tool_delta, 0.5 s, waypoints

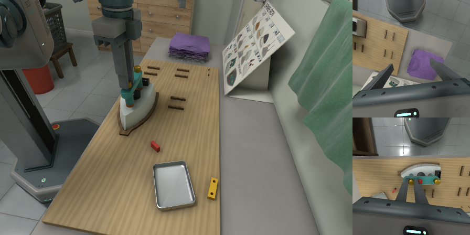R -116 291 449, 0 100 0, 31 0 95, 20. L 17 185 908, 0 100 0, -28 0 96, 128. Base. Camera 448, 4 68 73, 100 -6 0

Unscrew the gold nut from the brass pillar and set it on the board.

R499501500500500351481 L500500500 B500500500
